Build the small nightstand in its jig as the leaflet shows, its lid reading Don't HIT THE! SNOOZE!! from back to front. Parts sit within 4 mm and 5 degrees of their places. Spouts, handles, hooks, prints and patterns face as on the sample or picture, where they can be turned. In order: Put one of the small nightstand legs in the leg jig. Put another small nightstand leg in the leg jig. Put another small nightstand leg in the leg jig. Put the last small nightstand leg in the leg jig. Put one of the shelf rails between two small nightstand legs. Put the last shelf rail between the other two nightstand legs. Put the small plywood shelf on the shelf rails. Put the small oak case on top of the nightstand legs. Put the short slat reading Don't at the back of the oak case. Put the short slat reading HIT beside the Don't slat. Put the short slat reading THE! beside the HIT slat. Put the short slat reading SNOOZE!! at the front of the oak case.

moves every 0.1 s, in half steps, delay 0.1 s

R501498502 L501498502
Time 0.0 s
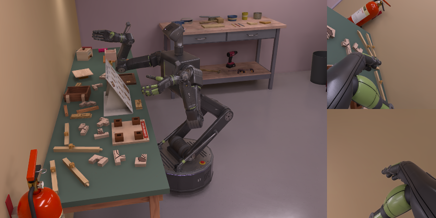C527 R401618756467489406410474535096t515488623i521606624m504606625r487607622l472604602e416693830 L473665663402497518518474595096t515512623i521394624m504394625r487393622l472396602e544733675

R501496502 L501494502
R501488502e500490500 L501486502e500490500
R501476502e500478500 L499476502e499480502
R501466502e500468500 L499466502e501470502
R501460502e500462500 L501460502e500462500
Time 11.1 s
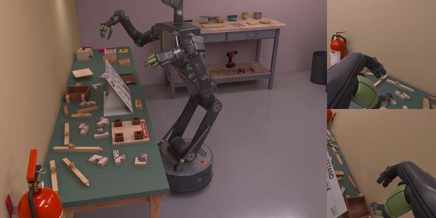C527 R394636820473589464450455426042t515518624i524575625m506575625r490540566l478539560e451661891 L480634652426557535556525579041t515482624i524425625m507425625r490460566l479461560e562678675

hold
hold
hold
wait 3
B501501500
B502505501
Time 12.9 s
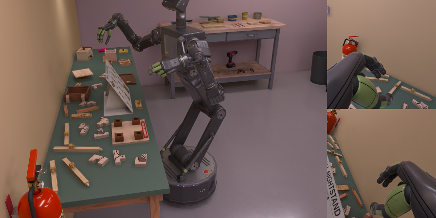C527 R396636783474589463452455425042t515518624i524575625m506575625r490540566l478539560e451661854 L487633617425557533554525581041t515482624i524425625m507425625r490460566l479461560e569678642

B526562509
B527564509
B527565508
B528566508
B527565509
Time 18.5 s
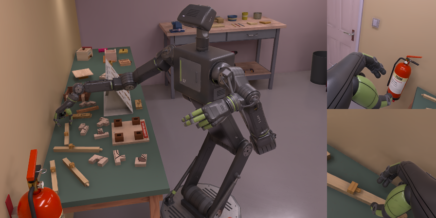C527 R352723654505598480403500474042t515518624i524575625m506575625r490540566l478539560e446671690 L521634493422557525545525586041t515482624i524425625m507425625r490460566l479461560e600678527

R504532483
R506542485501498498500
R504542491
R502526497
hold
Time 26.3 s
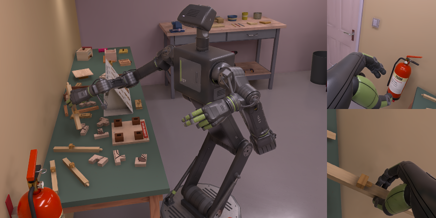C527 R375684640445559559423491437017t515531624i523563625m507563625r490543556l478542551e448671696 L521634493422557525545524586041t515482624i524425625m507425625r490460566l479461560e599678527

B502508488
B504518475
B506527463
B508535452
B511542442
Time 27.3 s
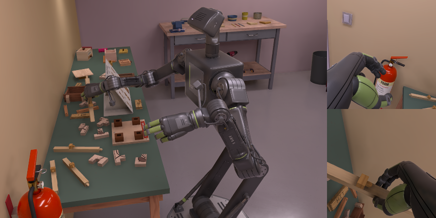C527 R396684665468559574406491467017t515531624i523563625m507563625r490543556l478542551e487671692 L483634477435557550572524565041t515482624i524425625m507425625r490460566l479461560e565678478

B513548431
B512545436
B510539444
B508532455
B506524467
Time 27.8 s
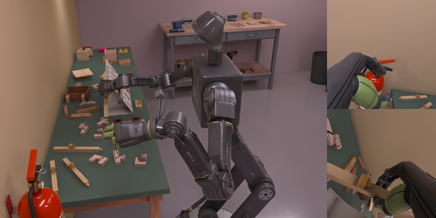C527 R414684676486559580401491489017t515531624i523563625m507563625r490543556l478542551e506671684 L457634473448557564585524547041t515482624i524425625m507425625r490460566l479461560e540678459

B503515479
hold
hold
hold
hold
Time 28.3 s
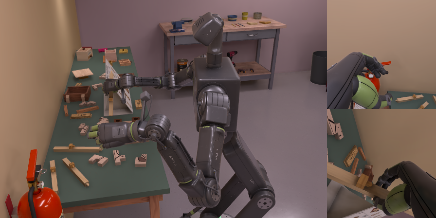C527 R420684679491559580400491496017t515531624i523563625m507563625r490543556l478542551e513671681 L449634474452557567588525542041t515482624i524425625m507425625r490460566l479461560e531678454

hold
hold
hold
hold
hold
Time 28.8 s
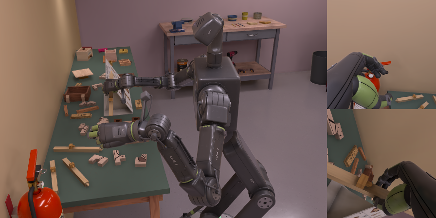C527 R420684679491559580400491496017t515531624i523563625m507563625r490543556l478542551e512671680 L448634474452557567588524542041t515482624i524425625m507425625r490460566l479461560e531678454

hold
R504492496506498500500
R508486490514496500500
R510480486520494497500
R512478484524494497500
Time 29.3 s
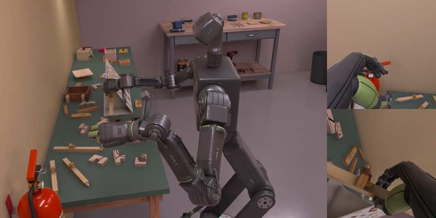C527 R420683678490555583401491494017t515531624i523563625m507563625r490543556l478542551e512671680 L449634474452557567588524542041t515482624i524425625m507425625r490460566l479461560e531678454

R513476482526494497500
R513476480530492497500
R513482480532490497500
R513496482530492497500
R512526488522494497500
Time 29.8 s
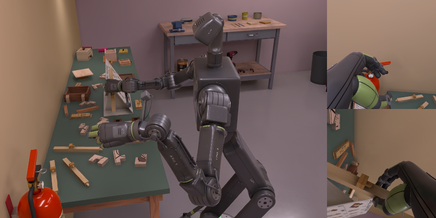C527 R423676673484529594401497484017t515531624i523563625m507563625r490543556l478542551e512671681 L449634474452557567588524542041t515482624i524425625m507425625r490460566l479461560e531678454

R508550492512496498500
R504554498506498500500
R502544500502500500500
R502522500
R502506500
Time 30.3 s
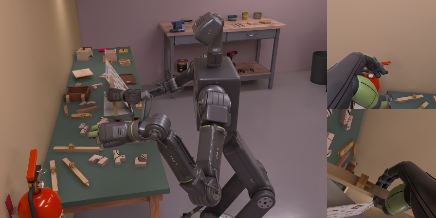C527 R424686671482521596402500482017t515531624i523563625m507563625r490543556l478542551e514674679 L449634474452557567588524542041t515482624i524425625m507425625r490460566l479461560e531678454

hold
hold
R506506498498500500500
R510514496496500500500
R512518494494500502500
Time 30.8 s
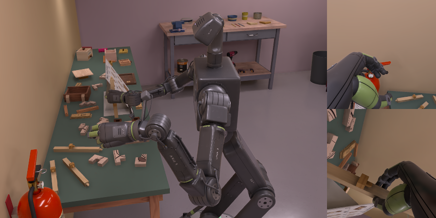C527 R425689671482522596402500482017t515531624i523563625m507563625r490543556l478542551e514675679 L449634474452557567588524542041t515482624i524425625m507425625r490460566l479461560e531678454

R512516496e504502502
R510510498498500500500
hold
hold
hold
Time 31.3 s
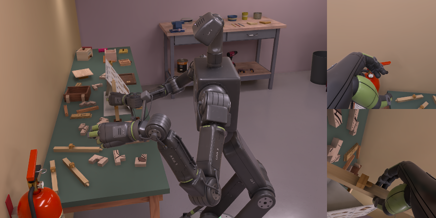C527 R426692670482524595402499482017t515531624i523563625m507563625r490543556l478542551e516676679 L449634474452557567588524542041t515482624i524425625m507425625r490460566l479461560e531678454

hold
R500500500
R500504500500502500500
R502508500
R502508500
R502508500
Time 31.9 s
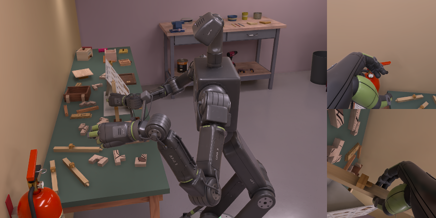C527 R426694670483524596401499483017t515531624i523563625m507563625r490543556l478542551e515677678 L449634474452557567588524542041t515482624i524425625m507425625r490460566l479461560e531678454

R502508502
R502508502
R502508500
R502510500
R502510502
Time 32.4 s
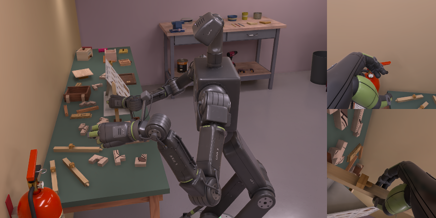C527 R426697670483524596402499483017t515531624i523563625m507563625r490543556l478542551e516678678 L449634474452557567588524542041t515482624i524425625m507425625r490460566l479461560e531678454

R502508502
R502508502
R502508502
R502508500
R502508500
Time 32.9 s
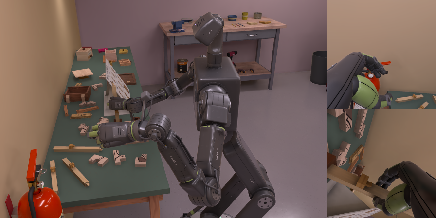C527 R426699670483524596402499483017t515531624i523563625m507563625r490543556l478542551e516678677 L449634474452557567588524542041t515482624i524425625m507425625r490460566l479461560e531678454

R502508500
R502508500
R502510502
R502498502
Rt504514496
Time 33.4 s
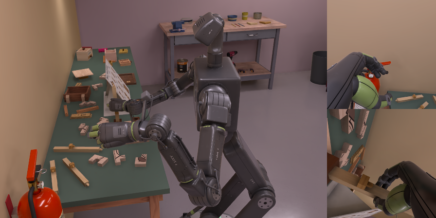C527 R426701670483524596401499483017t513531624i523563625m507563625r490543556l478542551e516679676 L449634474452557567588525542041t515482624i524425625m507425625r490460566l479461560e531678454

hold
hold
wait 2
Rt502509498i500496499m499496499
Rt500502500i500499500m500499500
Rt500498500i500502500m500501500
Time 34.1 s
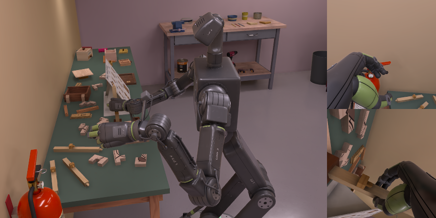C527 R426701670483524596402499483018t514530624i524563625m506564625r490543556l478542551e516679677 L449634474452557567588525542041t515482624i524425625m507425625r490460566l479461560e531678454

Rt500497500i500504500m500504500
Rt500494500i500507500m500507500r500499501l500500501
Rt501492500i500507500m500507500r500498504l500498504
Rt501495500l500499503
Rr500499507l501498505
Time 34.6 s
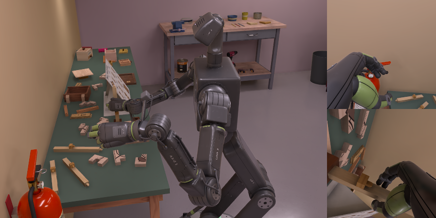C527 R426701670483524596402499483035t515522624i524571625m507572625r490541559l478540554e516679677 L449634474452557567588524542041t515482624i524425625m507425625r490460566l479461560e531678454

Rr500499505l500500503
Rr500499504l500500503
Rr500500502l500500502
Rr500500502
hold
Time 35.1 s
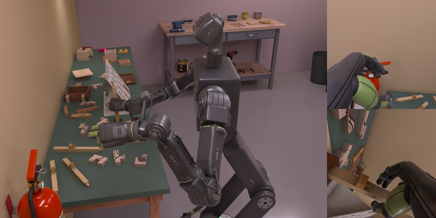C527 R426701670483524596402499483036t515522624i524572625m507572625r490540565l478540558e516679677 L449634474452557567588524542041t515482624i524425625m507425625r490460566l479461560e531678454

Rl501500501
hold
hold
Rl500499501
hold
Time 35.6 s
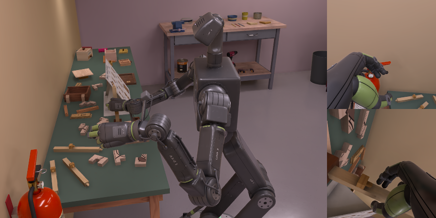C527 R426701670483524596402499483036t515522624i524572625m507572625r490540566l479540559e516679677 L449634474452557567588524542041t515482624i524425625m507425625r490460566l479461560e531678454

hold
hold
hold
hold
hold
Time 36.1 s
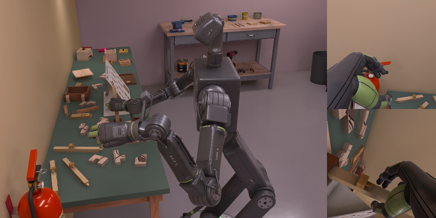C527 R426701670483524596402499483036t515522624i524572625m507572625r490540566l479539560e516679677 L449634474452557567588524542041t515482624i524425625m507425625r490460566l479461560e531678454

hold
hold
hold
hold
hold
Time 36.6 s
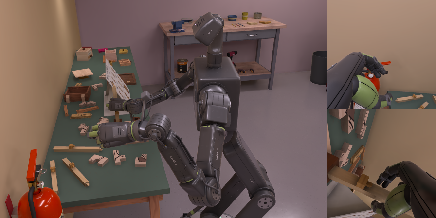C527 R426701670483524596402499483036t515522624i524572625m507572625r490540566l479539560e516679677 L449634474452557567588524542041t515482624i524425625m507425625r490460566l479461560e531678454

hold
hold
hold
hold
hold
R505486482
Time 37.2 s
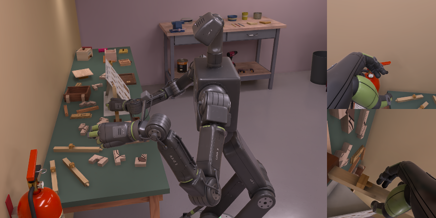C527 R426701670483524596402499483036t515522624i524572625m507572625r490540566l479539560e516679677 L449634474452557567588524542041t515482624i524425625m507425625r490460566l479461560e531678454

R509470464
R509444458
R509422464
R509404476498500502500
R510396486496498502500
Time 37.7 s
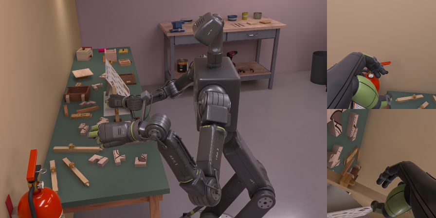C527 R428689662483524596402499483036t515522624i524572625m507572625r490540566l479539560e513679674 L449634474452557567588524542041t515482624i524425625m507425625r490460566l479461560e531678454

R514390496492494502500e479462519
R518388501486490502500
R524388507480486503500
R530394509476482503500
R534412513474480505500
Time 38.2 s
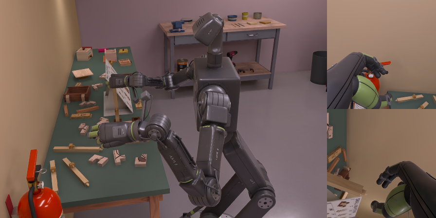C527 R431660660475534591403495475036t515522624i524572625m507572625r490540566l479539560e508669679 L449634474452557567588524542041t515482624i524425625m507425625r490460566l479461560e531678454

R534432515472480505500
R534450515470478505500
R536464515470478505500
R536476515470478505500
R534482515468478505500
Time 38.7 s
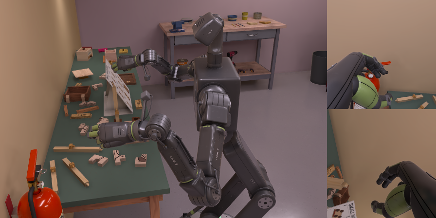C527 R440643663455556569411480458036t515522624i524572625m507572625r490540566l479539560e522660692 L449634474452557567588524542041t515482624i524425625m507425625r490460566l479461560e531678454

R534486515470478505500
R534490513470476505500
R534492513470476505500
R535494517470478505500
R535496519470480505500
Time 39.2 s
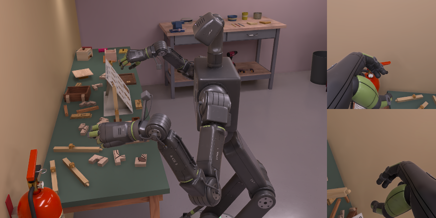C527 R449641666440570539423463448036t515522624i524572625m507572625r490540566l479539560e542666694 L449634474452557567588525542041t515482624i524425625m507425625r490460566l479461560e531678454

R533498517470480505500
R530498515472480503500
R528498515474482503500
R524498511478484503500
R516500508486488502500
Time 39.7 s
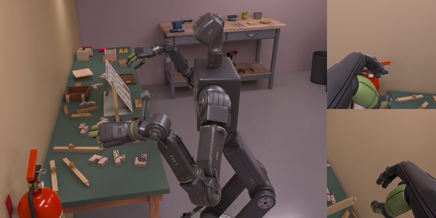C527 R456641669433573511434447447036t515522624i524572625m507572625r490540566l479539560e546677687 L449634474452557567588525542041t515482624i524425625m507425625r490460566l479461560e531678454

R508498504492494500500
hold
R502498500
hold
B500499499
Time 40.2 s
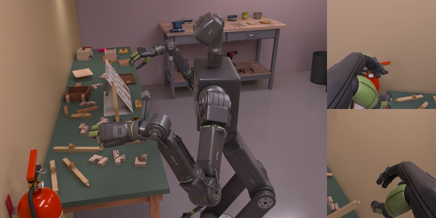C527 R458641669432573502437443447036t515522624i524572625m507572625r490540566l479539560e547680685 L449634474452557567588525542041t515482624i524425625m507425625r490460566l479461560e531678454

B502492492
B505479480
B508464467
B510454458
B512449453
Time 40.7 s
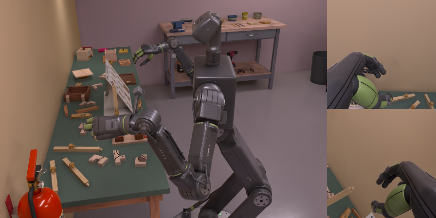C527 R466641691432573508433443453036t515522624i524572625m507572625r490540566l479539560e555680700 L438634497459557571591524534041t515482624i524425625m507425625r490460566l479461560e518678470

B511451454
B509459461
R503492485502500502500 B506471473
R505490485 B503486487
hold
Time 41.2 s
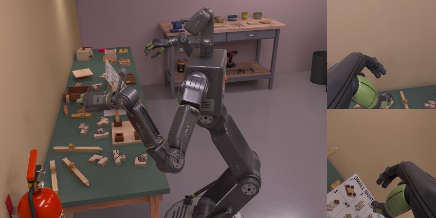C527 R478642724434573516428442462036t515522624i524572625m507572625r490540566l479539560e568680719 L427633535468557575594525522041t515482624i524425625m507425625r490460566l479461560e503678496

hold
R499498496
hold
hold
hold
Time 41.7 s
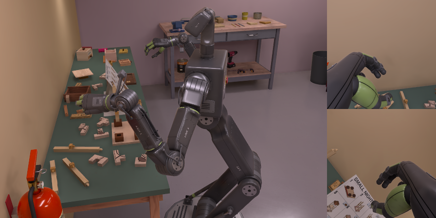C527 R478641721434573516427443462036t515522624i524572625m507572625r490540566l479539560e568680718 L427634532468557576594524522041t515482624i524425625m507425625r490460566l479461560e503678495

hold
hold
hold
L488514501500498500500
L472530505502494500500
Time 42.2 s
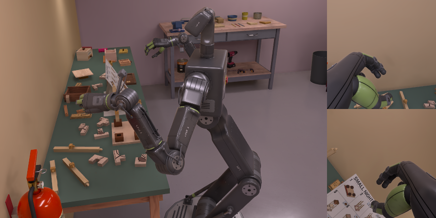C527 R478641721434573516428443462036t515522624i524572625m507572625r490540566l479539560e568680718 L427634533467557575594525522041t515482624i524425625m507425625r490460566l479461560e503678495

L456546507501490498500
L446558507500488498500
L441566511497486497500
L440574515492484494500
L441576521486482493500
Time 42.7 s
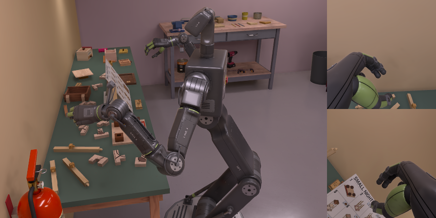C527 R478641722434573516427443462036t515522624i524572625m507572625r490540566l479539560e568680718 L411652535461560570592522533041t515482624i524425625m507425625r490460566l479461560e503684501

L446576524482484492500
L446578524479486491500
L446578522479486489500
L444578514480490486500
L440578507484494485500
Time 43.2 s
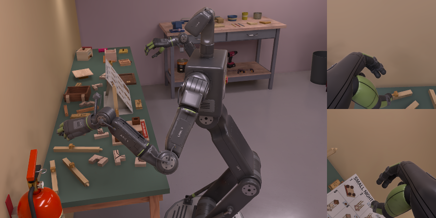C527 R478642722434573516427443462036t515522624i524572625m507572625r490540566l479539560e568680718 L397672541460574554590520540041t515482624i524425625m507425625r490460566l479461560e499686506

L436578499488496484500
L436576493491500482500
L436576491493502481500
L436574491494502483500
L440578492496500484500
